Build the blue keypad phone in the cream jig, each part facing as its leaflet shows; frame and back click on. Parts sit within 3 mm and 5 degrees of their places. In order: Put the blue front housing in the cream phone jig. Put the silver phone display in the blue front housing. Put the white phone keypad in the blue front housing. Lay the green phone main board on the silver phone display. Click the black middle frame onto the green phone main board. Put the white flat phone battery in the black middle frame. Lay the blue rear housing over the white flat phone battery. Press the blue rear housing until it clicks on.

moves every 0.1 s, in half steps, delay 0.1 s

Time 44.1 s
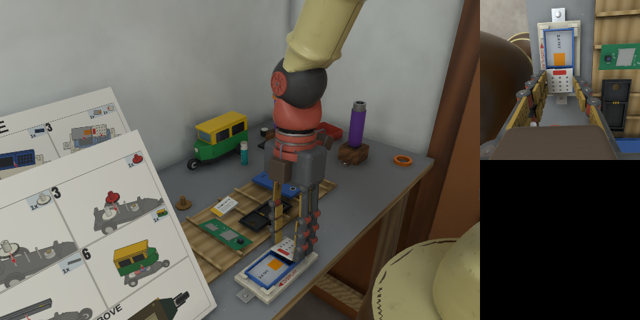C529 R516612374498599486428508569045e556452351

R503500499512502503500
hold
R503498499503500499500
hold
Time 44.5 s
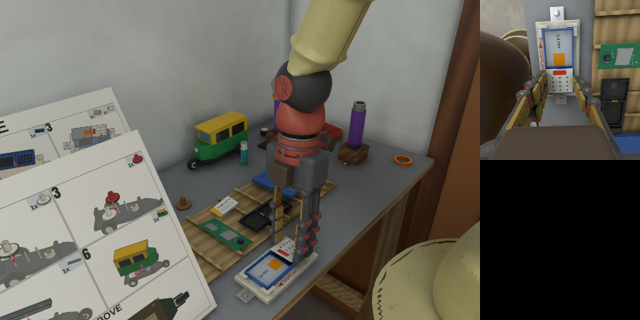C529 R516613374496600491428503569045e558451349

hold
R503498502502500501510
R504498501502500501507
hold
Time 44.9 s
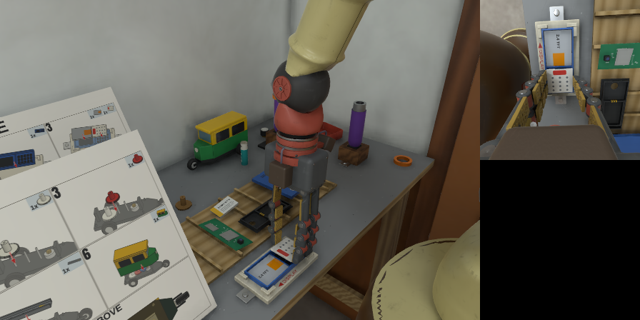C529 R516613374496600492428503569046e558451349

hold
hold
R501498498
hold
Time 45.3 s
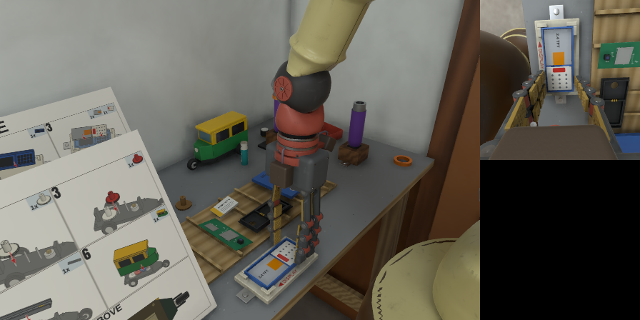C529 R516613374496600492428503569052e558451349

hold
hold
R502486501
R501476503499500502471
R482470509498500503500e514500490
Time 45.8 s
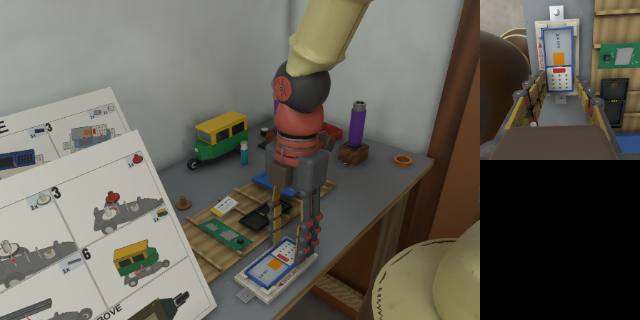C529 R516611374496600492428503569052e560451347

R459470518494500505500
R427480530492500509500
R410494536491500513500
R423504528492500512500
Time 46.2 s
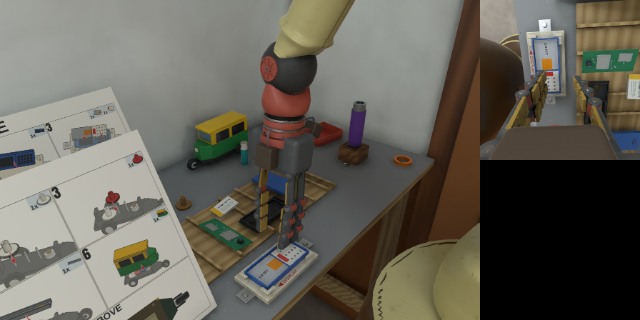C529 R505607379491599488428502569039e555453351

R450504517493500510500
R477502506
R493500503
hold
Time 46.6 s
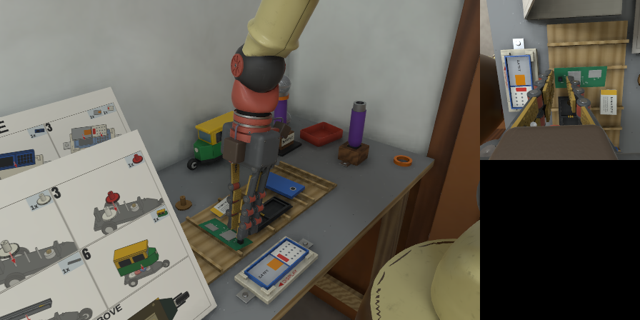C529 R495608382487598484428502569023e551455355

hold
hold
R504502498502500501500
R502510497504500501500
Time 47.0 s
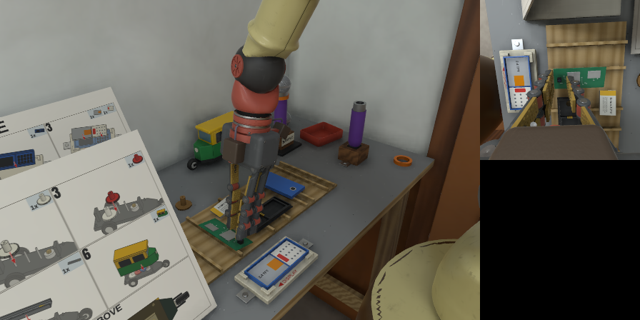C529 R495609382486598484428501569023e551455355

R501518496
R499524494
R501522496
R501514498
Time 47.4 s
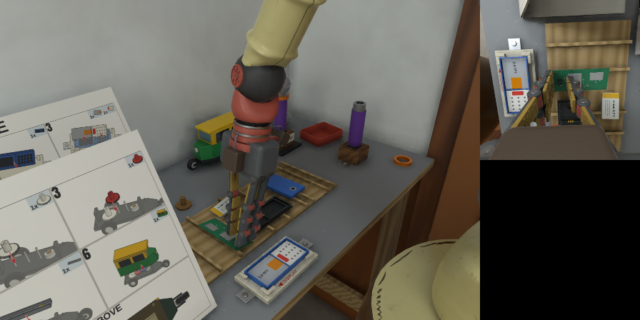C529 R494613381487598486428500569023e547457357

hold
hold
hold
R501498498500500500484
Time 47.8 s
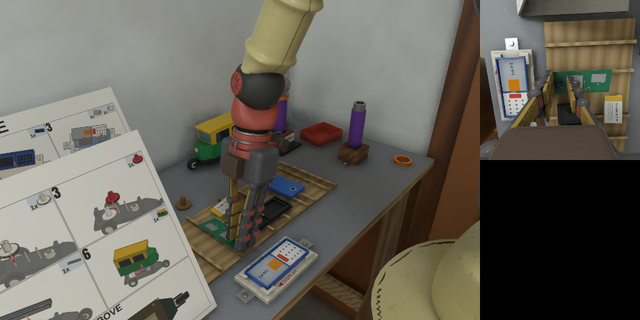C529 R494615381486598486428500569023e547457357

hold
hold
R503498499
hold
hold
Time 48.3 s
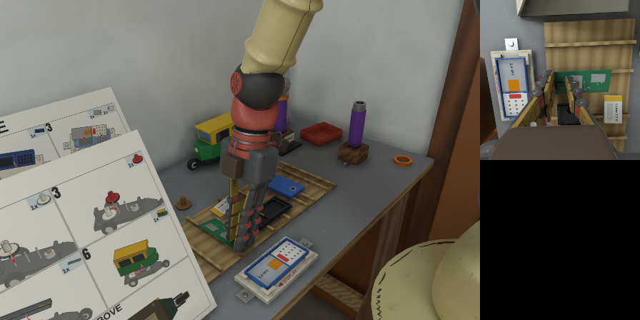C529 R494615381486598486428500569013e546457357

hold
hold
R503496499500500500497
hold
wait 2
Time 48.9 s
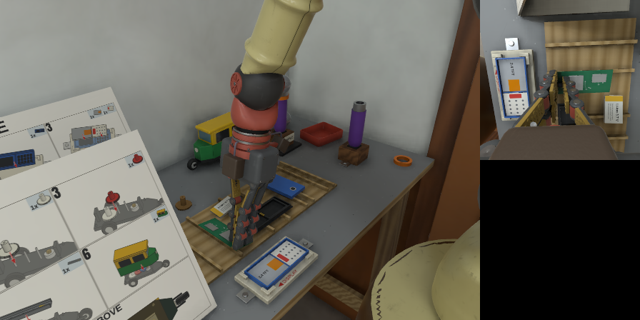C529 R494615381487598486428500569008e546457357

hold
hold
R504484501
R506470502500504500500
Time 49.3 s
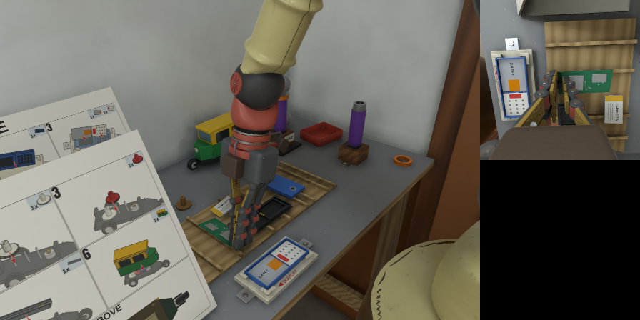C529 R494615381487598486428500569008e547457357

R509458497499516497500
R513458487496534492500
R514470476495556487500
R514486468493574481500
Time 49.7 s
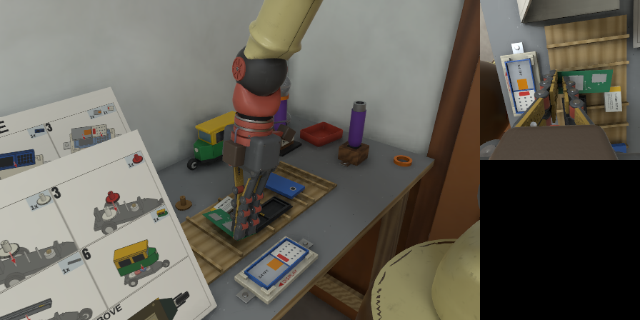C529 R496607380488598487441504581008e554453351

R513496463493582478500
R513498460495584479500
R515496460496586481500e505504479
R515496460497586479500
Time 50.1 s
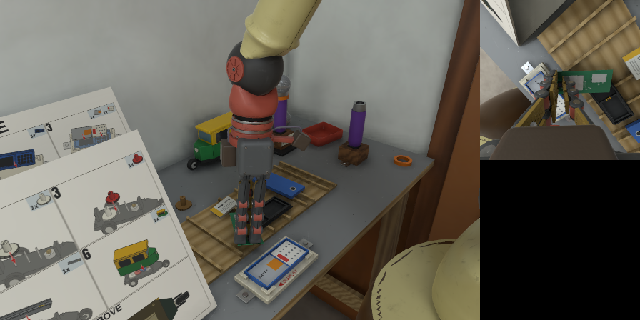C529 R498606372495599489498511599008e555453346

R515498460499586480500
R511500462502582482500
R511508469502566487500
R510512478500548490500
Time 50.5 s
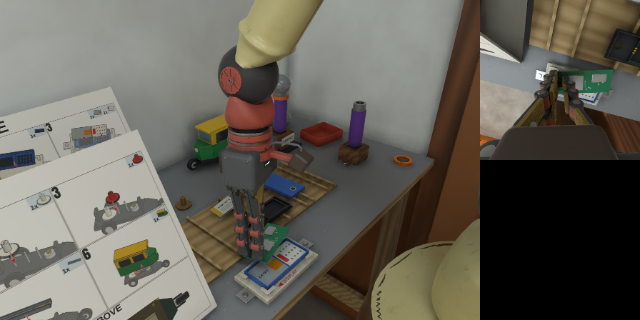C529 R501607364503600491557506582008e554453343

R508514488499526494500
R503510495
R502504497
hold
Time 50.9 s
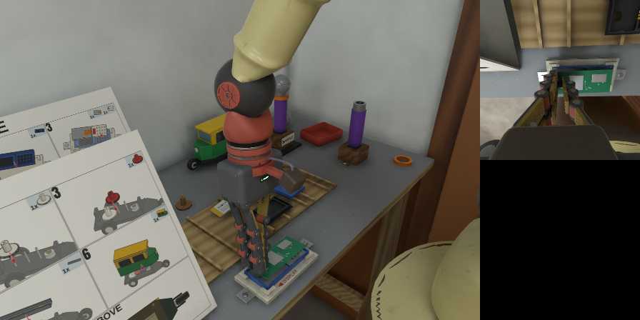C529 R502610362505599490569504572008e552454344

R503498499
hold
hold
hold
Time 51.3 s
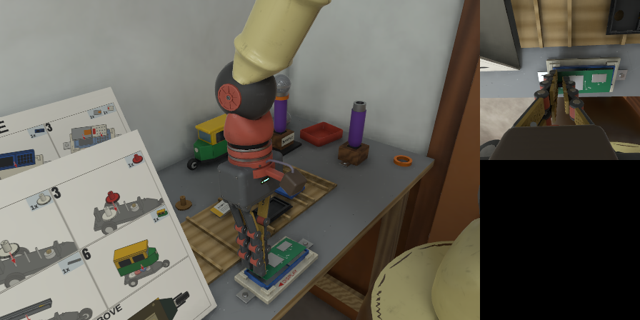C529 R502610361505599490569504572008e552454344

hold
R504500501
R506502499
R506504499
R504504501
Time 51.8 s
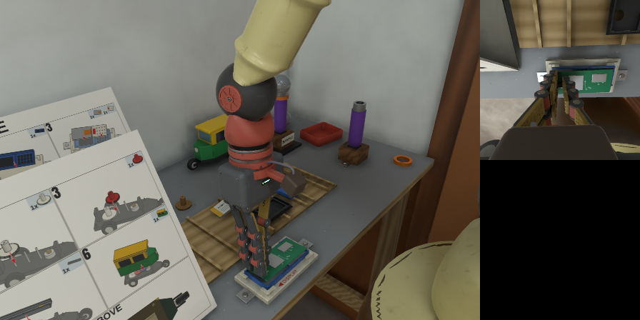C529 R502611361505599490569504572008e551454344

R503504502
R502500504503500499500e496506502
R502502504507500497500
R502504501509500497500
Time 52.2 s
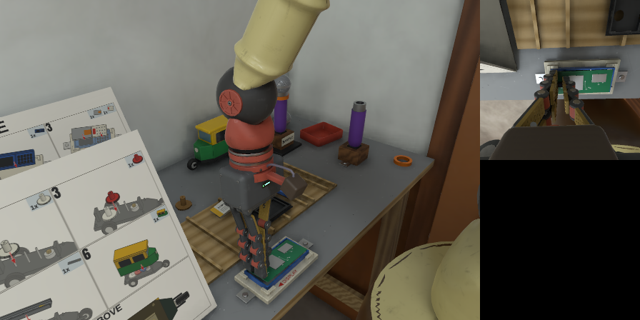C529 R502612362505600492569502572008e550455344

R503504499512500503500
R506502499514500512500
R506498499509500511500
hold
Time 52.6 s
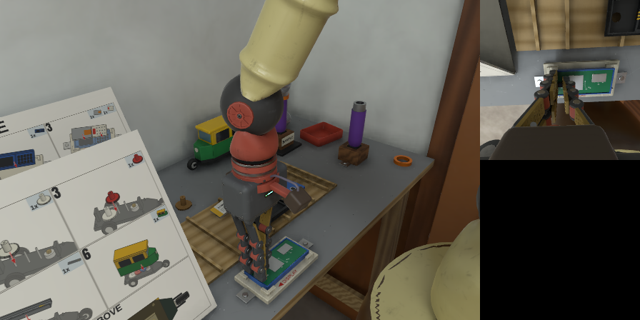C529 R502613362500600501569499572008e553454342

hold
hold
R504500501
R504502501500500500509
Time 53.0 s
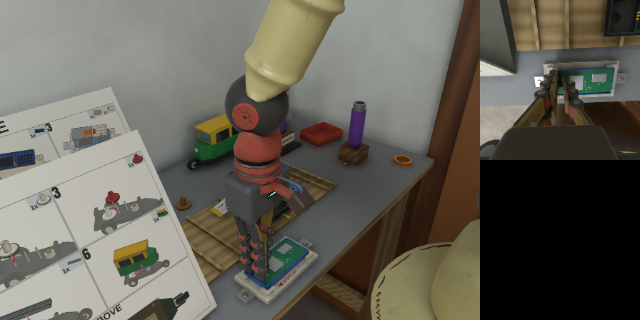C529 R502613362500600500569500572008e552454342

hold
hold
hold
hold
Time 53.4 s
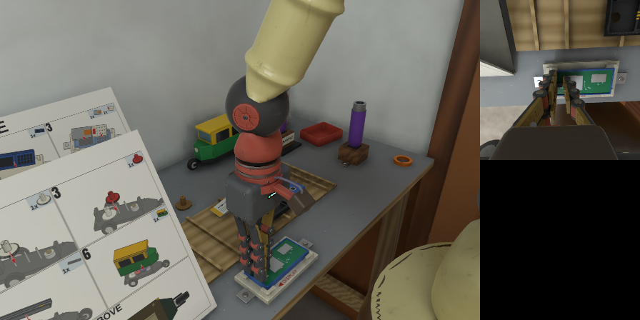C529 R503613362500600500569500572016e552454342

R501500498
hold
hold
hold
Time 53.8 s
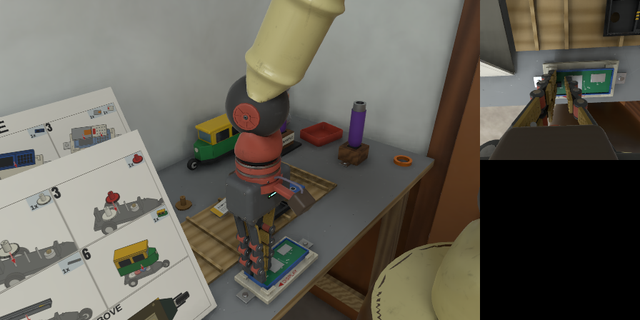C529 R503613362500600500569500572016e552454342

R503488499
R503474502500500500540
R506464523500500500540e533496494
R510462553500500500540
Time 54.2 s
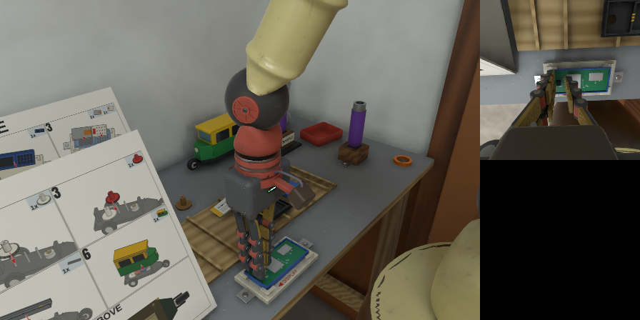C529 R503609364500600501569499572017e557453341

R515474588500500500540
R516486615500500500540
R520498627500502500540
R518500626503502499540
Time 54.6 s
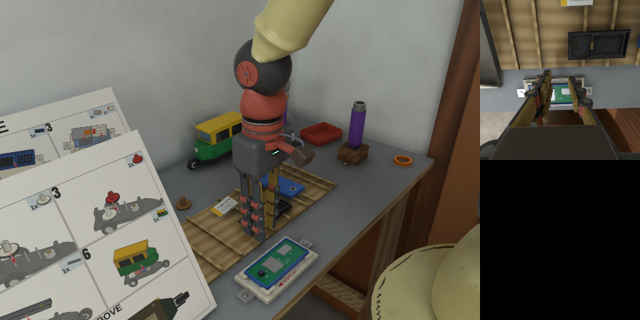C529 R505606386499600499570501572037e557454348

R516506601503500499540
R513512569503500499540
R510514536503500499540
R504510512503500499540
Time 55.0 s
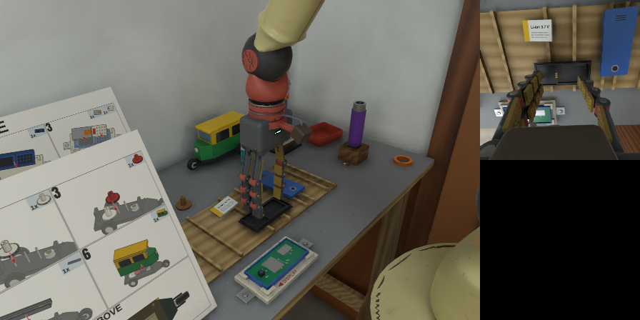C529 R507609402499600499570501572073e554457357

R503506499503500499540
R503502499503500499535
hold
R503498499
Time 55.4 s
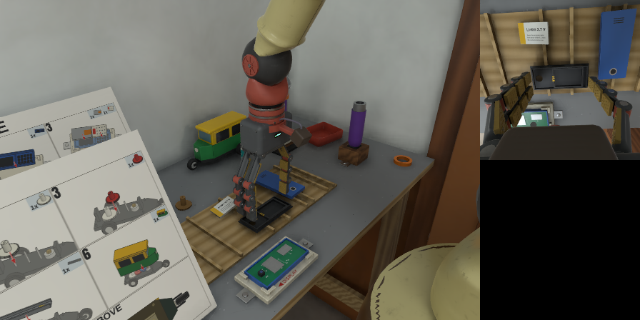C529 R507610402500600500570500572108e553457357

hold
hold
R503502499
R503510499500498500500
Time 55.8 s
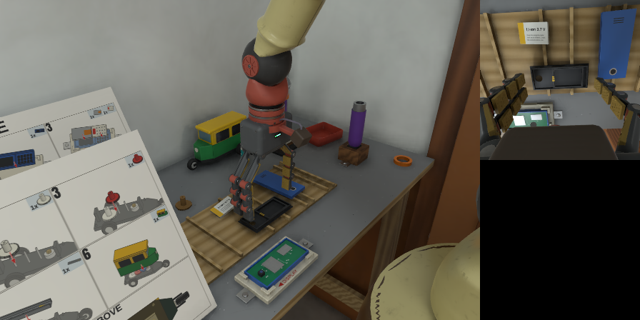C529 R507610402500600500570500572117e553457358

R503520499
R501524498
R503522499
R503514499
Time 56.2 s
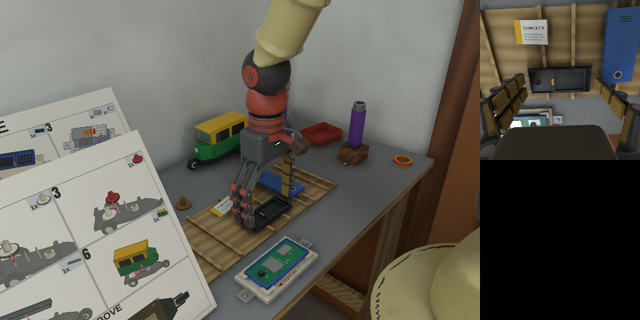C529 R507616402500600500569500572117e550459361

hold
hold
R503498499500500500485
hold
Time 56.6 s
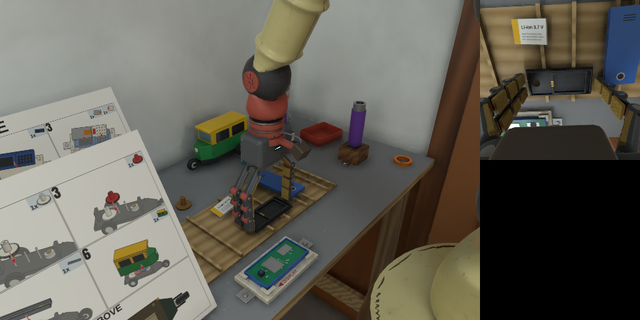C529 R508616402500600500569500572117e549460361

hold
hold
hold
hold
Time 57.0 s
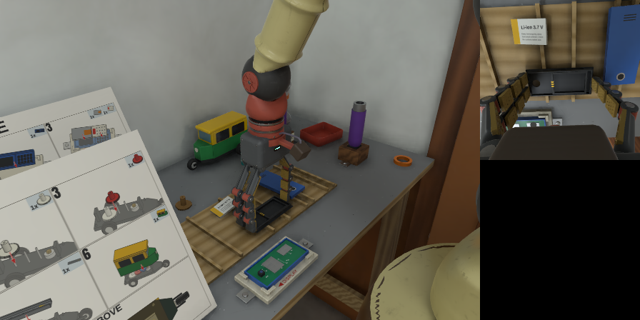C529 R508617402500600500569500572107e549460361

hold
hold
R503496499499500502492
hold
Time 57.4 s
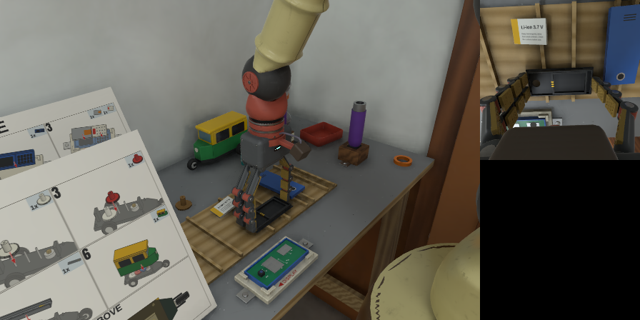C529 R508616402500600500569500572107e549460362

hold
hold
hold
hold
